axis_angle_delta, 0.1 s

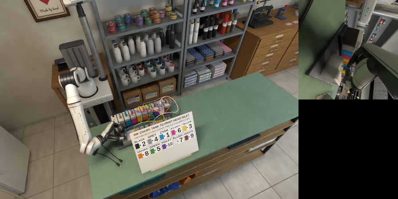R 564 200 939, 16 89 -42, -98 19 3, 0, tips 24 52 154, 26 79 156, 9 64 89, -14 60 79, -31 60 72. Base. Camera 1255 184 1960, -66 20 -73, 36 93 -7

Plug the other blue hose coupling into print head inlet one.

position: 0.0 -0.4 -0.2; rotation: -1.00 -0.02 0.05 0.2; gripper: 0.1; thumb: 0.3 2.2 -1.2; index: 0.5 -2.2 -1.4; middle: 0.0 0.0 0.0; ring: 0.0 0.0 0.0; little: 0.1 0.0 0.0
base: 0.0 0.0 0.0
